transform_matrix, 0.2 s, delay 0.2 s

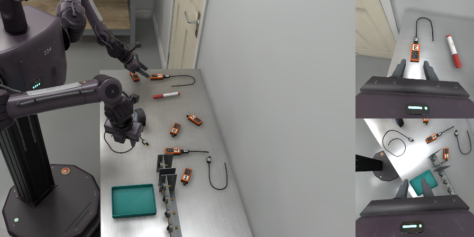R 502 -19 263, -5 28 -96, 98 21 1, 34. L 214 564 48, 54 48 -70, 66 -75 0, 48. Base. Camera 947 -663 1182, -28 65 -71, 87 48 10
right matrix: -0.206 0.977 -0.052 0.502 0.938 0.212 0.275 -0.019 0.280 0.008 -0.960 0.263; gripper: 0.034
left matrix: 0.524 0.662 0.536 0.214 0.460 -0.750 0.475 0.564 0.716 -0.002 -0.698 0.048; gripper: 0.048
base: 0.000 0.000 0.000

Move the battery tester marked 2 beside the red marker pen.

right matrix: -0.207 0.977 -0.050 0.502 0.938 0.213 0.275 -0.019 0.279 0.010 -0.960 0.264
left matrix: 0.650 0.561 0.512 0.242 0.399 -0.826 0.398 0.527 0.646 -0.055 -0.761 0.088
